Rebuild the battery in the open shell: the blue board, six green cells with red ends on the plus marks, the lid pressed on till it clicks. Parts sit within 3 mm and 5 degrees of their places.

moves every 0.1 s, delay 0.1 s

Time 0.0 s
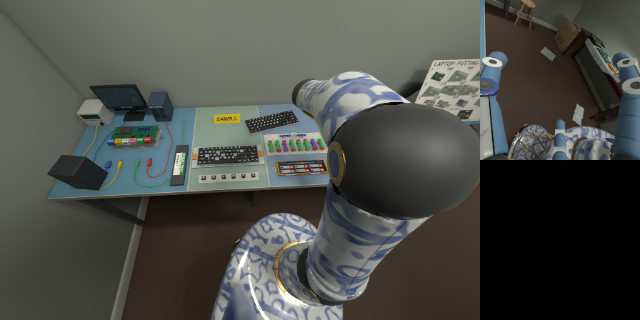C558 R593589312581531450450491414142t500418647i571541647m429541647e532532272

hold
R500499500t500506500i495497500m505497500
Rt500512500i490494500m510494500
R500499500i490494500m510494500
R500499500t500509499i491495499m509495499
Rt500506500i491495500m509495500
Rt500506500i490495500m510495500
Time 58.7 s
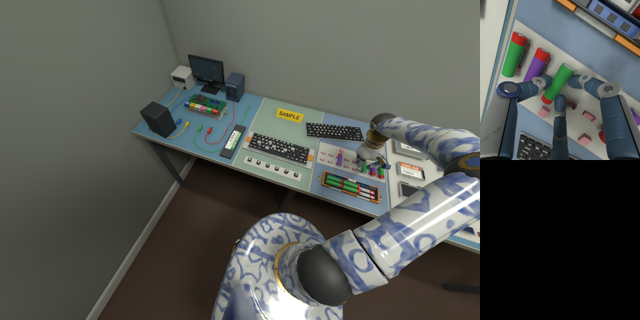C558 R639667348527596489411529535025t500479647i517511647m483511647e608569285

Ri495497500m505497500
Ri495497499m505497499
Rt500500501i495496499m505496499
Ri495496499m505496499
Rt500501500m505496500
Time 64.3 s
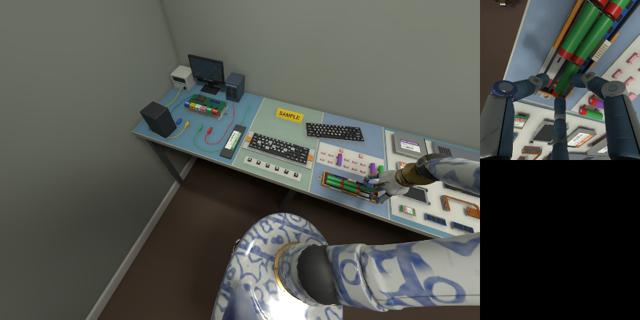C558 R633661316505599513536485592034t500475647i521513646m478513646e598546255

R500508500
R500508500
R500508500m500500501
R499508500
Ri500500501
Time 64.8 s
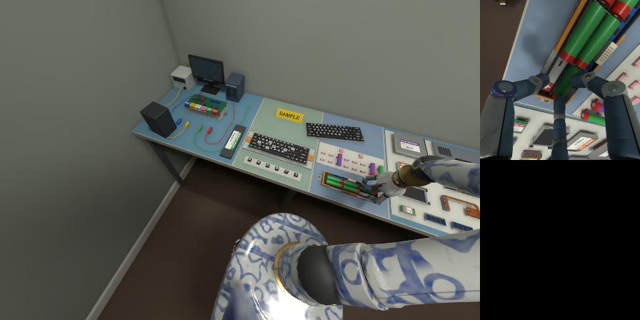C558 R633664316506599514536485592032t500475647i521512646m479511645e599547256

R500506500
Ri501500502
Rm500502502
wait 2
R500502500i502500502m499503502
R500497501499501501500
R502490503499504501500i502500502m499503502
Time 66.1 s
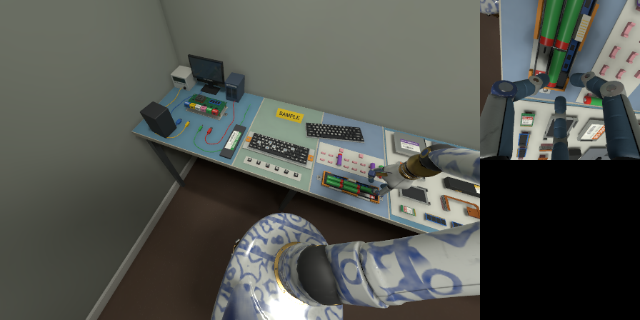C558 R638658321506599510562489577033t500475647i521512647m479513647e598547259

R528500527498547504500
R529501527498549504500
R528502527498548504500
R526503524498543504500e511527528
R521504519499535502500e510524522
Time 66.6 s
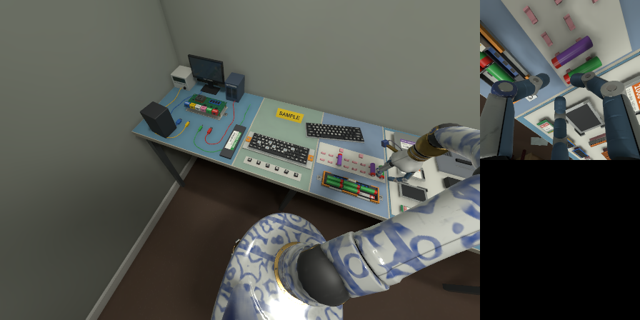C558 R653659335502600502600498501033t500475647i521512647m479513647e604558277

R516505514499527501500
R510504509500518501500
R506503505500509500500
R503501502500504500500
hold
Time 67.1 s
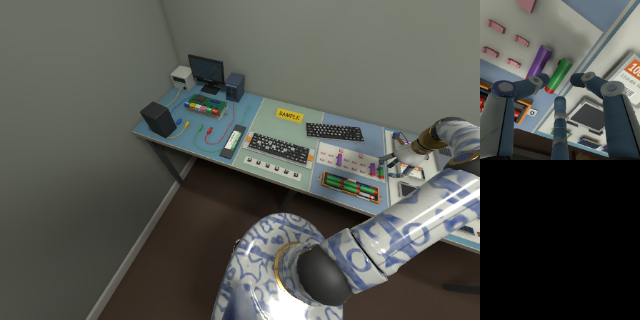C558 R659661341500600500593500464033t500475647i521512647m479513647e607568286

hold
hold
R501503499
R502506499
R502510499
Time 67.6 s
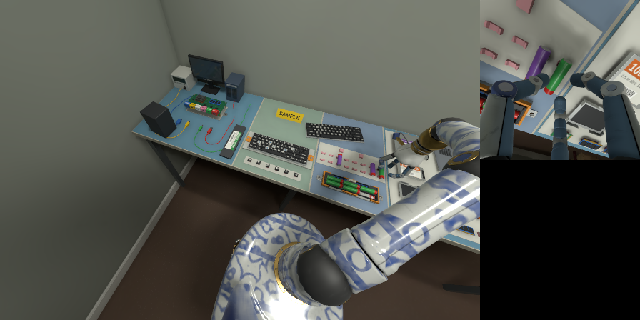C558 R660662341500600500593500464033t500475647i521512647m479513647e608568286

R501512499
R500511499
R500508500
hold
hold
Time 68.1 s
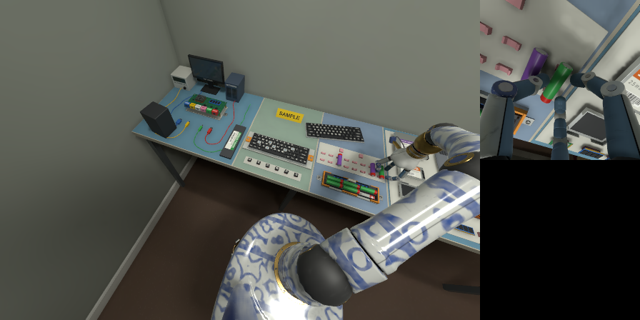C558 R660667340500600500593500464033t500475647i521512647m479513647e609571287

hold
Rt500504500i497498500m503498500
Rt500506500i495497500m505497500
hold
Rt500500499i495497500m505497500
Ri495497500m505497500
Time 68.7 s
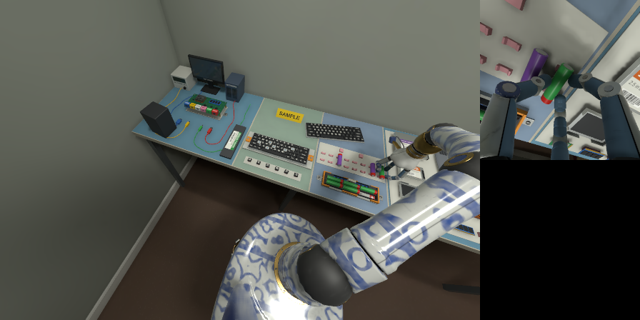C558 R660667340500600500593500464026t500478647i518510647m482511647e609571287

Ri495497499
Ri494497500m505497500
Ri495497499m505496499
Ri495497499m506496499
Rt500501500i495496499m506496499
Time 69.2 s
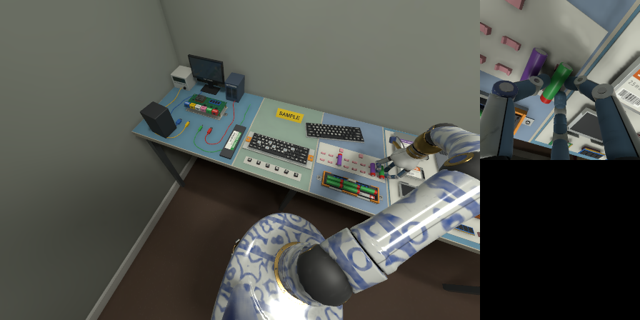C558 R660667340500600500593500464019t500476647i512508647m487508647e609571287

Ri495496500
Rt500501500m505496500
Ri495496499m506496499
Rt500504499i496496497m504496497
Rt500508497i492494494m508494494
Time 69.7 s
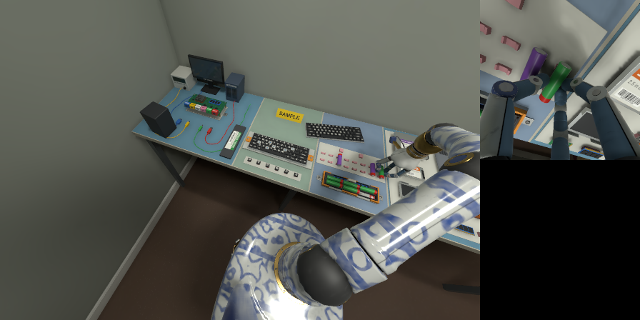C558 R660667340500600500593500464013t500475647i508506648m492506648e609571287

Rt500511496i488492492m511492492
hold
Rt500511496
hold
Rm510492493
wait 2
R500495500
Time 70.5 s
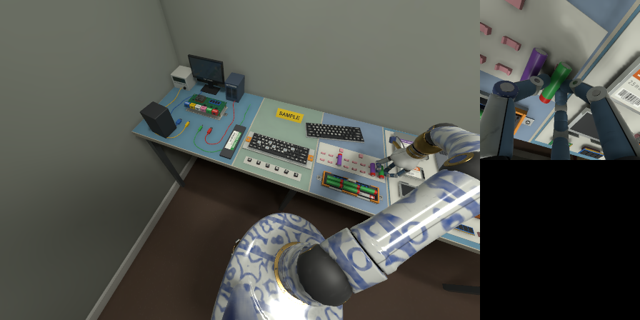C558 R660667340500600500593500464010t500477647i506505646m494505647e609571287

R499489499
R497484496500495498500
R493482493501488497500
R487487489502481496500
R482493485503473494500
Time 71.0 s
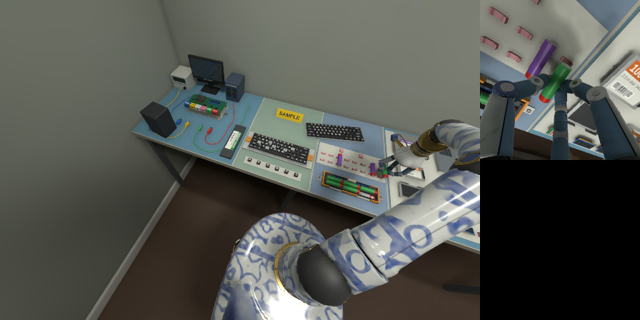C558 R658660338503600502597497476010t500476647i506505646m494505646e606565284

R478496480504465492500e487470469
R473498475504457490500e485470462
R470499472504453489500e484472459
R469500472504452490500
R472501473504455491500
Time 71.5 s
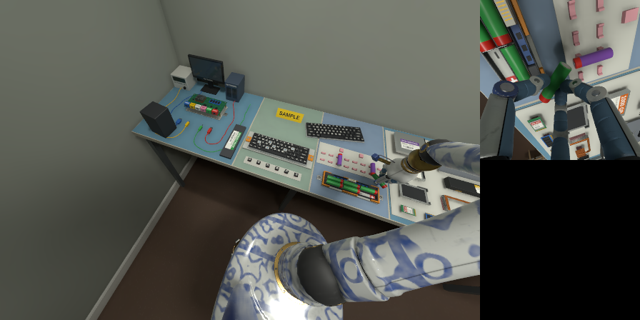C558 R644659326515598516585479548010t500476647i506505646m494505646e598548266

R475502476504460492500
R480505482503469494500
R486507487502477495500
R492507492501485497500
R496505495501493500500
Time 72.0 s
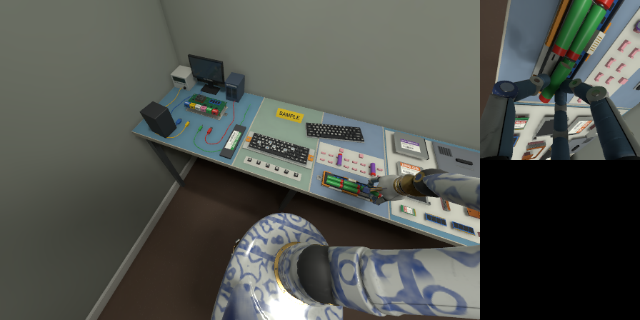C558 R633661316514594531538466586010t500476647i506505646m494505646e595544249

R498504498500497501500
hold
hold
hold
R500500500500500499500
hold
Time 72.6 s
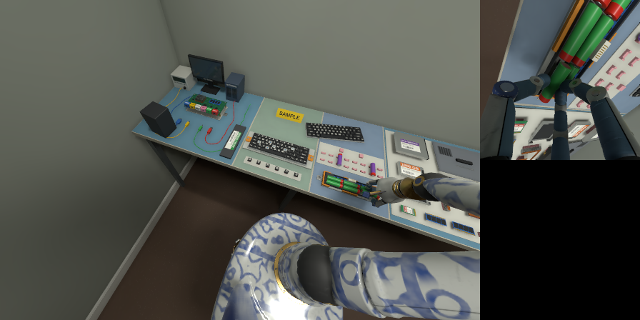C558 R632662315512594532534466588010t500476647i506505646m494505646e596545247

R500501500
R500501499500499500500
R500501500
R500502500t500510496
R500502500t500508497i496496496m504496496
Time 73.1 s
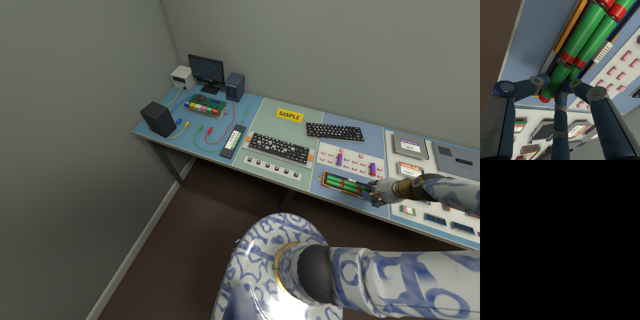C558 R632663315512594532533466588010t500476647i506505646m494505646e596545247

R500502500t500503499i507503499m493503499
Rt500500499i514507500m486507500
R500500499t500499500i516507501m484507501
Rt500498500i512506501m485506501
R500499499i505503501m493503501
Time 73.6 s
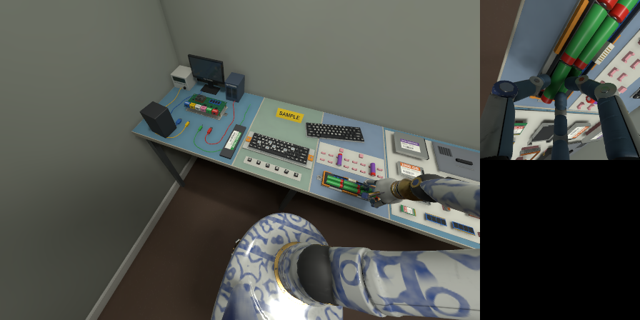C558 R632664315512594532533466588024t500477646i516510646m484510646e597545248

R500495498498500501500m499501500
R499492497495501502500
R497493495491501503500
R497495493488500505500
R498497494489500504500e504503506
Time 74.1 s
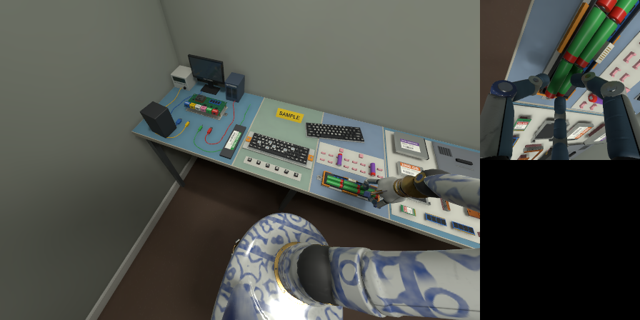C558 R631661313510596524535474590034t500475647i521513647m478513646e595544248

R498500496493501503500e504503505
R499503498
R500505500499500500500
R500507500
R500508500
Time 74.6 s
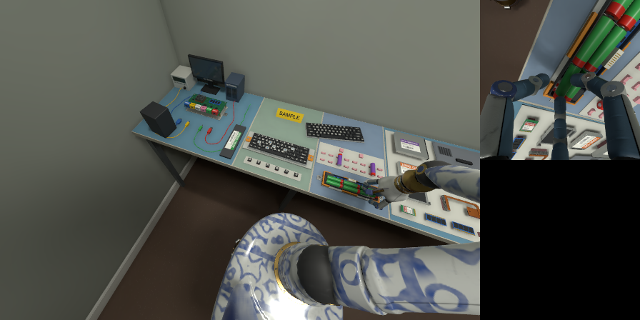C558 R631662311506599513536486592033t500475647i521513647m479513646e597545251

R500508500m499500501
R500508500
Rm499501502
R500507501499500501500i501500501m499502502
R500506501m499503502
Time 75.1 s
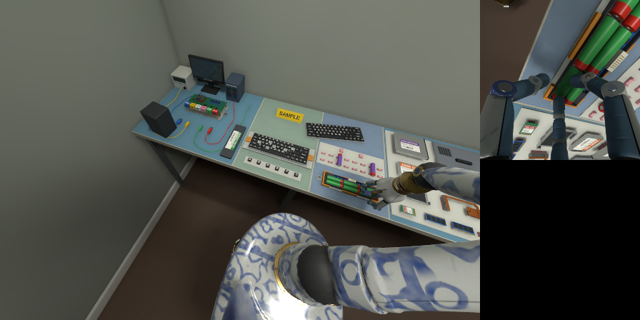C558 R631664311506599514536485592031t500475647i520512645m479510645e598546252

Rm499504503
Ri502501502
Rm498505503
R500505501t500497500i505503502m495507503
R500499501t500491500i511506502m488511502
R498491502t500486500i518510502m481515502
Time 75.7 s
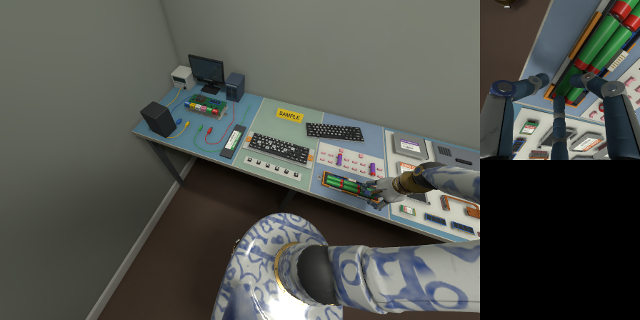C558 R631663311506599513536486592033t500474647i521512646m479511646e598546252

R490479506501503500500t500483500i521512500m475517499
R481471510502506500500t500482500i516510499m483509499
R476475512503508501500t500482500i514508499m487505499
R472482515504509501500t500487500
R468490518505510501500
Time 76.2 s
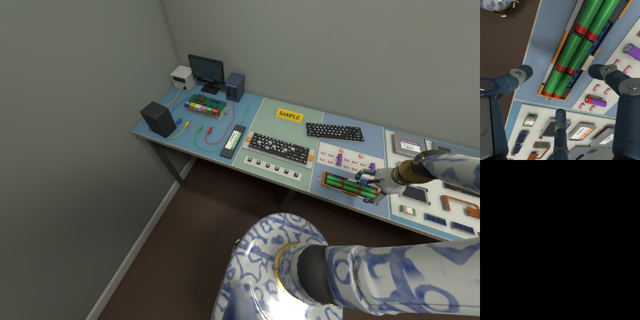C558 R622652316507598516545483587089t500448647i545526647m454528647e588539252

R462497520505512502500e480490509
R456500523506514502500e479491512
R450500526507516503500
R444500530506518504500
R439501533505519505500
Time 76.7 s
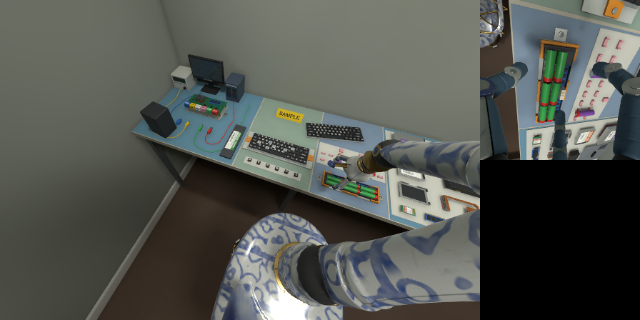C558 R598650329509597524567476570096t500444647i549528647m451528647e574533258

R435501535504520506500
R430500538504522506500
R427500540502523507500e484505531
R425500540501523508500e488509536
R427500540499523508500e487513541
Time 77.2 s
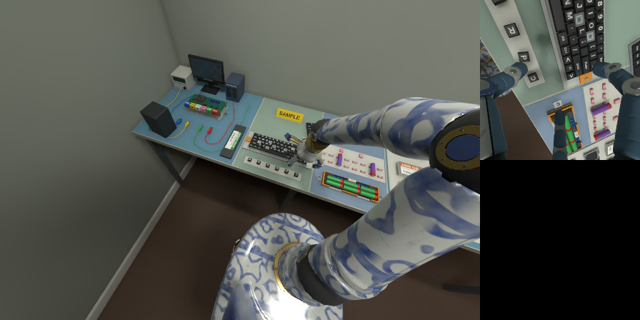C558 R561650350510596526592481535096t500444647i549528647m451528647e561533273

R429500538498522508500e486517543
R433500536496521508500
R437500534495520507500
R442500531495518506500
R448500528494516505500
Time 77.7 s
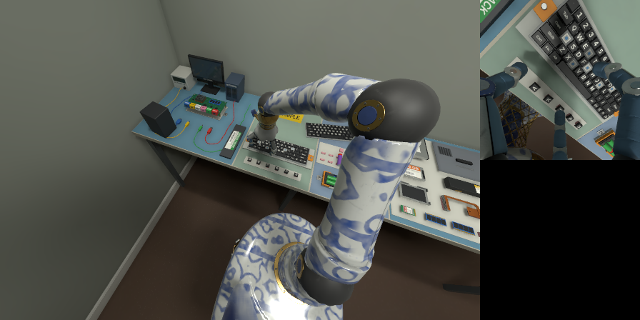C558 R524650370507599515600494496096t500444647i549528647m451528647e552543297

R455501525494514505500
R462504522495512505500e484528528
R468509519496511504500e485528525
R472514516496510503500e483528522
R475518514497508502500e484527519
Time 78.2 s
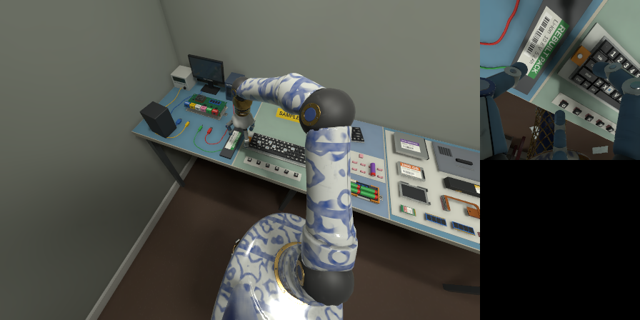C558 R502653382502600503596499471096t500444647i549528647m451528647e541558314

R479518512498506501500
R488515507499504501500
R496511502
R501505500
hold
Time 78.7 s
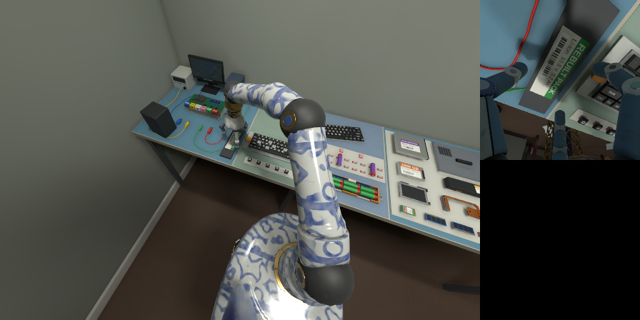C558 R494662386500600499593500463096t500444647i549528647m451528647e534570322

hold
hold
hold
R501500502
R502504503
R502509504
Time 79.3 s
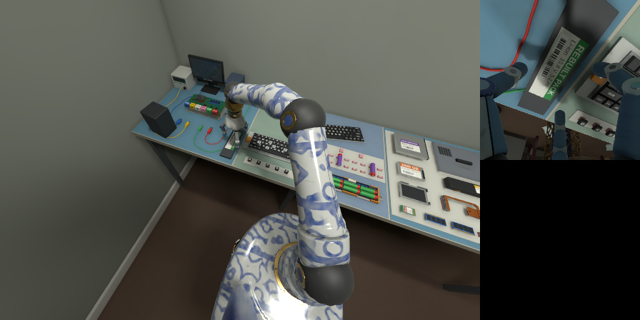C558 R495662386500600500593500464096t500444647i549528647m451528647e534570322

R501513503
R501515502
R500514501
R500511500
R500505500
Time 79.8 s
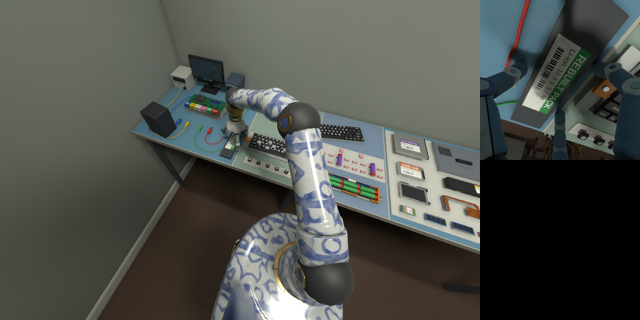C558 R495669388500600500593500464096t500444647i549528647m451528647e534574324

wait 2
Rt500505500i496498500m504498500
Rm508495500
Rt500505500m504498500
Rt500503500i496498500m504498500
Rt500504500i496498500m504498500
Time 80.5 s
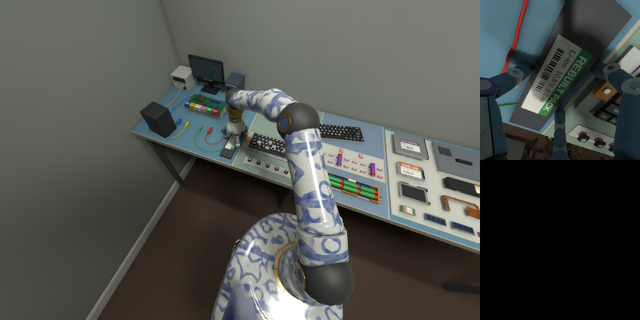C558 R495670388500600500593500464088t500449647i546527647m456525647e533574324

Rt500504500i496497500
Ri496497500
Rm503498500
Rt500505499i492496499m508495498
Rt500507499i491495499m509494498
Rt500508499i491495499m509494499
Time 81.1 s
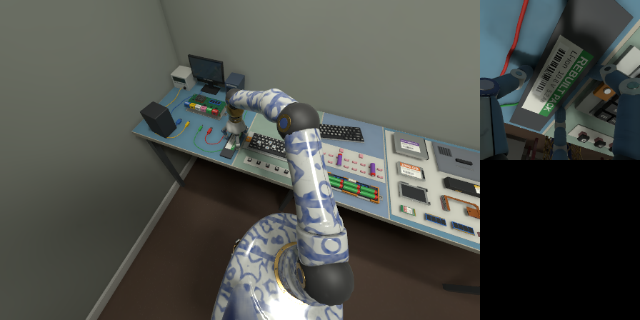C558 R495670388500600500593500464079t500452647i542524646m460524646e533575324

Ri494495500
Rt500506499i498497500m503495500
Rt500505500i501498501m501496500
Rt500504500i502499500m500496500
R500494500t500503500m499497500
R500483500i502499500m500498500
R506468498501498500500t500503500i502500500m500498500
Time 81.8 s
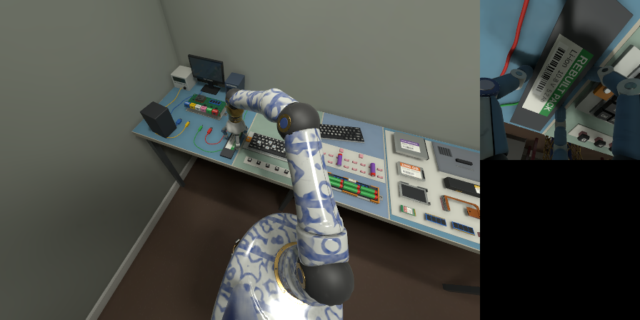C558 R495669388500600500593500464077t500452647i540524646m461524647e534574324

R516455494503495500500
R525454490506491499500m500498500e523461476
R530462488508489498500t500504499i501498500m500497499
R535475486510487497500t500506499i500497500m502496499
R542489484511485497500i499497500
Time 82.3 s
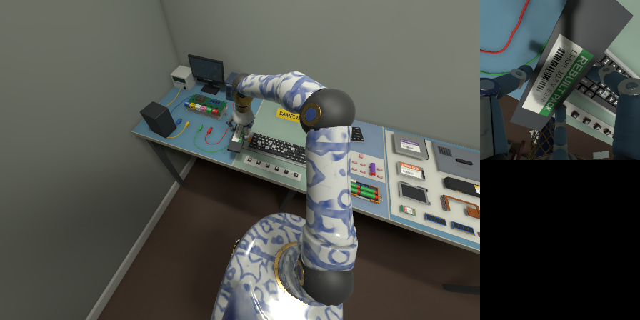C558 R505648384501600509597501475078t500452647i541524646m460524647e542557313

R550497481512482495500t500505500
R558499478512480494500t500504500i500498500m501497500
R564500475510478493500i501499500m500497500e526476460
R571500474507476491500t500503499m500498500e528482462
R574500473504475490500e528488464
